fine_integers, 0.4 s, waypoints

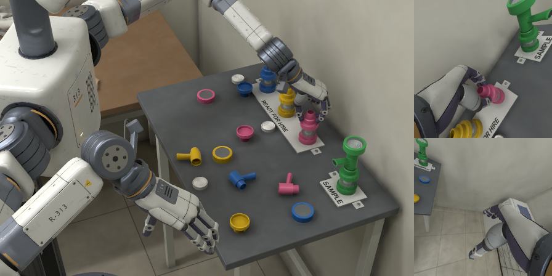R 399 -330 319, 0 0 -100, 100 0 0, 96, tips 15 -12 123, 21 106 124, 4 106 125, -13 107 122, -28 104 102. L 642 320 89, 2 4 -100, -100 -7 -2, 28, tips 16 -24 124, 23 -67 125, 6 -67 125, -11 -43 56, -22 -42 51. Base. Camera 561 -1046 1186, -11 74 -66, 99 14 -1
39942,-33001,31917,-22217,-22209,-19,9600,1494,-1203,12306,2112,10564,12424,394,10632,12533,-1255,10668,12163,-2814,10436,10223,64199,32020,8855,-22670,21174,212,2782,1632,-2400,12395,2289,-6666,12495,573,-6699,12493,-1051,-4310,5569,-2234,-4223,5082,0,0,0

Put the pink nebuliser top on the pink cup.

39982,-32988,31881,-22216,-22211,2,9600,1492,-1200,12307,2112,10562,12425,393,10631,12533,-1256,10666,12164,-2815,10434,10224,64181,32090,8654,-17022,25931,4,1306,1534,-4500,11795,2166,-5557,12196,569,-5688,12126,-1069,-4331,5552,-2194,-4228,5089,-6,1,1
